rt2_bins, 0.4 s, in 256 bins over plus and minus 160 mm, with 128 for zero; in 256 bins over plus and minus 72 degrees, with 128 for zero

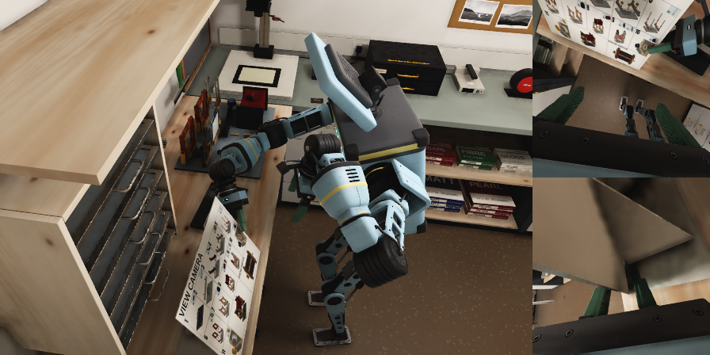R 482 200 132, -27 70 -66, 86 -14 -50, 33. L 317 289 353, 26 0 -97, 0 -100 0, 110. Base. Camera 456 1071 1175, -5 -73 -68, -100 4 3

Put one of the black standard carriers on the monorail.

0 128 128 128 128 128 128 198 128 128 128 128 128 128 0 128 128 128
